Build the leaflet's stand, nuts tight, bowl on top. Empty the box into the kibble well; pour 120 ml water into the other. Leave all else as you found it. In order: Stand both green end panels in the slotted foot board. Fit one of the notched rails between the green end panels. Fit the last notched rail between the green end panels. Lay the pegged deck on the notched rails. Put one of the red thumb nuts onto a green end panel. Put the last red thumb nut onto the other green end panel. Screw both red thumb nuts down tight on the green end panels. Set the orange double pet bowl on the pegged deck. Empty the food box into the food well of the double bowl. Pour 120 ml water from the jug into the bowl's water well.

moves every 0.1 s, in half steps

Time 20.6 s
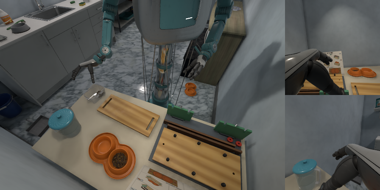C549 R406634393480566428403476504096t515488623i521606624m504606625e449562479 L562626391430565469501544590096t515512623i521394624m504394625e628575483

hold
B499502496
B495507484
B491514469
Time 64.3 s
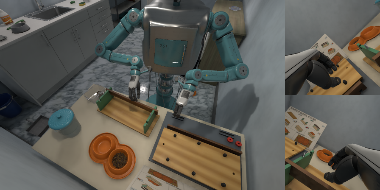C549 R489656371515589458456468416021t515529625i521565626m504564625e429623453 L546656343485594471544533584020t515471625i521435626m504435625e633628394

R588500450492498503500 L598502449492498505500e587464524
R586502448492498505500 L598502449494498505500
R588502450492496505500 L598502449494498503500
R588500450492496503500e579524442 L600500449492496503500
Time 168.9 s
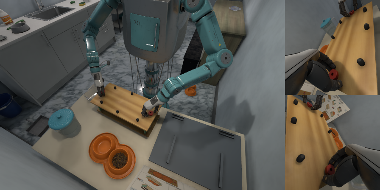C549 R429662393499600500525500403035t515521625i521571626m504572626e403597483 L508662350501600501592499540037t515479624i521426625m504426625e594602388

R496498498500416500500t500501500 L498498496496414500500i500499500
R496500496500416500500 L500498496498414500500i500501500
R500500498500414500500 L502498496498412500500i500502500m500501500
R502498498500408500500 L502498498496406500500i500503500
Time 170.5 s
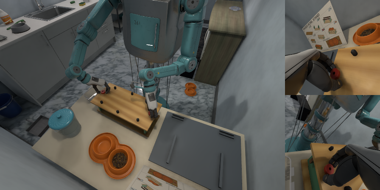C549 R429661393500600499599500515035t515522625i521571626m504572626e413587450 L507662349500600500468500595034t515478624i521429625m504429625e563621410

hold
hold
R498500500
hold
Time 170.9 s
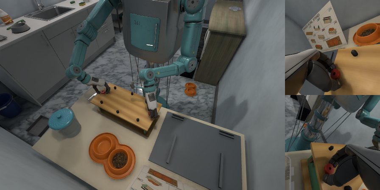C549 R429661392500600499599500515035t515522625i521571626m504572626e413587449 L507661349500600500468500595034t515478624i521429625m504429625e563621410

R500500502500502502500t500506500i500493500m500494500 L500500498500502500500t500495500i500505500m500505500
R503502506500506502500 L498502496502506500500
R503502508502510500500t500506500i500493500m500494500 L495502494502510500500t500495500i500505500m500505500
R503502506502510500500t500501500i500495500m500494500 L498500496500512500500t500496500i500505500m500505500
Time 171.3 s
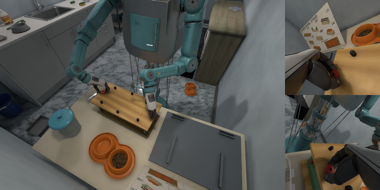C549 R429661393500600500600500510025t514526625i521565626m504565626e412588451 L507662348500600501473499596025t515474625i521434625m504434625e563620409

R500502502500514500500i500499499m500494499 L500500500500514500500t500501500i500505500m500505500
R500502502500520500500m500494499 L500500500500520500500i500505500m500505500
R500502502500540500500t502506499i500495499m501499499 L500500502500538500500t500494499i500502499m500501499
R500502500500572500500t502515497i499489498m501497499e458508570 L500502502500572500500t500485497i500505498m500502499e580480470
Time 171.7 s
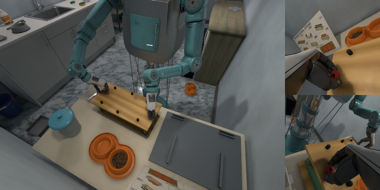C549 R429662393499600500599501486023t514525625i521564626m504562625e409589457 L507662348501600500496500600023t516474625i521437625m504437626e569620408

R500500500498594500500t503522494i499485496m501494498 L498502504500594502500t500477493i499510496m500504497
R500502502498598500500t503524493i499484495m500492497 L500500502500598502500t500477493i499512496m501506497
R500502500500596498500t504523493 L500500500500596502500i499513496m501508497
R502502500500590498500e490514563 L500500500500590502500
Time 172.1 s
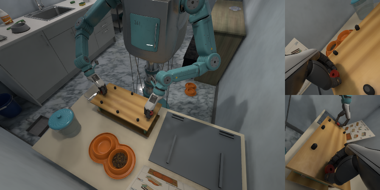C549 R429662393499600501566501425021t512527625i521563626m504562626e401590474 L507662349500600500563500578020t516472624i521437625m504437625e588611397

R502502500498586500500t505522493e509532557 L500500500502586500500
R502502500498586500500 L500500500502586500500
R500502500498586498500 L500500500502586502500
R500500500498586500500 L502500500500586502500
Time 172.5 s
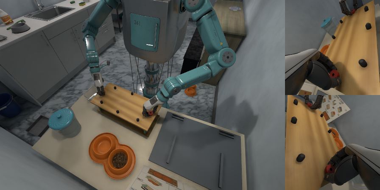C549 R429662393500600500510500400020t513528624i521563626m504562626e404598484 L507662350501600500597499526020t516472624i521438625m504437625e594598383

R500500500498588500500 L502502498500584500500
R500500498498588500500 L502502498500584500500
R498500498500592500500 L500500498502592502500
R498500498500600502500 L500500498502602502500
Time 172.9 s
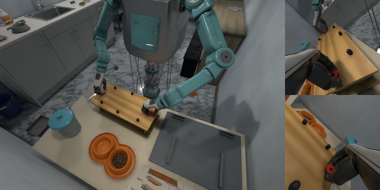C549 R429662393500600500446500416020t514527625i521563626m504562625e418610485 L507662350500600500592500461020t516472624i521438625m504437625e587593375

R498500498500606502500 L500500498500606500500
R498500498500604502500e587530440 L500500498500604500500
R500500500500572502500 L498500498502572500500
R500500500500530502500
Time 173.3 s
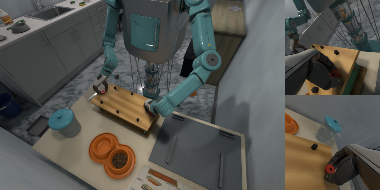C549 R428662393500600500408499461020t513527624i521563626m504562625e435617475 L508662349500600501554501416020t516472624i521437625m504437625e570592369

hold
Lt499479493
Rt504519495i499486495m500495498 Lt499482495i500511497m500506498
R500500498500496500500t502508498i500494498m500498499 L498500500500498500500t499492498i500505499m500503499
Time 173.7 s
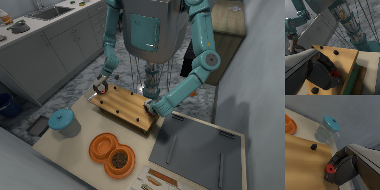C549 R428662393499600500408499461021t514527625i521563626m504562626e435617475 L507662349500600501554501416020t516472624i521437625m504437625e569592369

R500500498500490500500t500499500i500501500m500501500 L498500500500490500500t500501500i499500500m500499500
R500500500500476500500t500499500 L498500500500476500500t500501500i499499500
R500500500500460500500t500499500i500502500m500502500 L498500500500460500500t500501500i500498500m500498500
R500500500502436500500t500498500i500502500m500502500 L500502500500436500500t500501500i500498500m500498500
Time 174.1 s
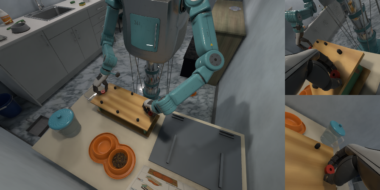C549 R429662393499600500419499441025t514525625i522566626m504564626e431616478 L507662349500600500572500430025t516475625i521435626m504435626e573593370

R500500500502412500500t500496500i500505500m500505500e422468545 L502502500500412500500t500503500i500495500m500495500e582498522
R500500500500404500500t500494500i500507500m500507500 L502500500500404500500t500505500i500493500m500494500
R498500500500404498500t501497500i500505500 L500500500500404500500t500503500i500493500
R498500500500408498500t501500500 L500502500500408500500t499501500i500496500e555506533
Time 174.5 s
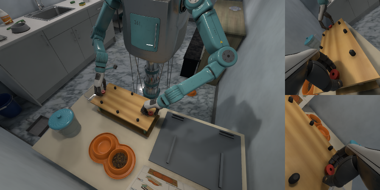C549 R429662393499600500476500403036t514520625i522572626m504571626e415608486 L507662349501600500600499493035t516479625i521428626m504429626e590592375

R498500500500414498500t501502500i499500499 L500500502500414500500
R500500500502418498500 L500500502500418500500
R500500500502418498500 L498500500500418502500t500499500i500501500
R496500500500418500500 L498500498500418500500
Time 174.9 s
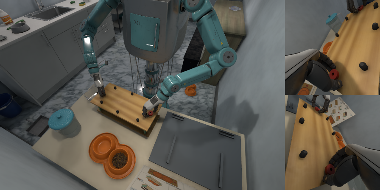C549 R429662393499600500537501407035t515522625i521572625m504571626e403596483 L507662350500600501586499551035t515478625i521428626m504428626e595597383

R496500500500418500500m501500500 L500500498498416500500e476566567
R498500498502416500500 L500500498498414500500
R500500498502412498500 L502502498500410498500
R502500498502404498500i501499500 L502502498500404498500
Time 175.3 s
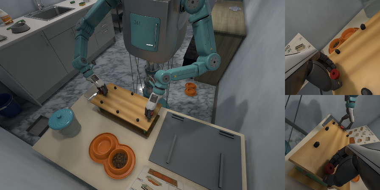C549 R428662393499600501585501447034t515522625i521572625m504571625e402591472 L507662349499600501538500592034t515478625i521429626m504428626e588611397

R502498500500400500500m500501500 L500502500500400498500
R502498500500398500500 L500502500500396498500e393540542
R500498500500408500500 L500500502500408498500
R500498498500446500500 L498500502500448498500
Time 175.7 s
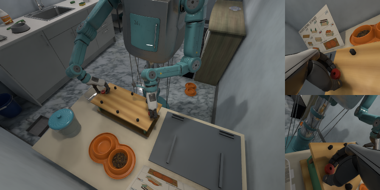C549 R429662393500600499599500512035t515522625i522571625m504572626e411588452 L507662349499600500472500596034t515478625i521429626m504428626e568620407

hold
L498500502502498498500
hold
hold
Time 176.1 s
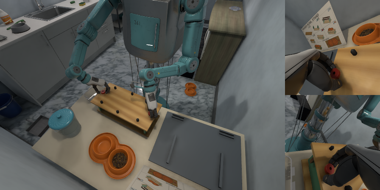C549 R428661393500600500599500514035t515522625i522571625m504572626e413588450 L507662349500600501469499595034t515478625i521429626m504428626e564620407

hold
R504502502502504500500t500502500m500498500 L502502496498504500500t500498500i500502500m500502500
R508502503502508500500t500506500i500496500m500495500 L499502492498508500500t500494500i500506500m500506500
R506502501500510500500t500506500m500495500 L499502494500512500500
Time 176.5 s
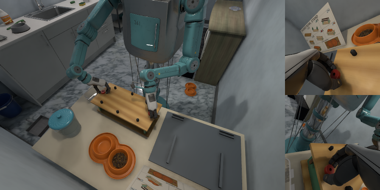C549 R429662393500600501599500511030t515524625i522569625m504569626e413588451 L507662348500600500473500596028t515475625i521432626m504432626e565620407

R502502500500512500500t500501500i500496500m500494500 L500500498500512500500t500494500i500506500m500506500
R500502500500518500500i500496500m500494499 L500500500500518500500t500500499i500506500m500506500
R500500500500526500500i500496500m500494499e478500526 L500500500500526500500i500501500m500506500
R500500502500538500500i500496500m500495500 L500500500500536500500t500492498i500504498m500501499
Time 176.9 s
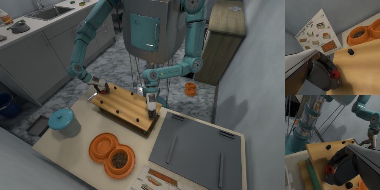C549 R429662393499600501600501495025t514524625i522565625m504563625e410589455 L507662348500600500488500599024t515475624i521435626m504438626e569619406

R500500500500548500500t501507499i499498500m500499500 L500500502500546500500t501480495i500510496m500502498
R498500500498552500500t502517496i499493498m500497499 L500500502500552500500t502472492i499516495m500505497
R498500500498552500500t503526492i499487495m500494497 L500500500500554500500t502472491i499518494m501507497e556474471
R500500500500552498500t504527491i499485494m500492496 L500500498500554500500
